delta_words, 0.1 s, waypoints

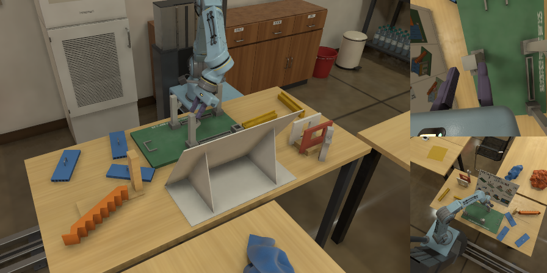R -27 638 1007, -44 86 -25, -50 -1 86, 32. Base. Camera 809, 1 60 80, 100 -2 0

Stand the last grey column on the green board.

R right 7 up 23 away 4 ccw 1
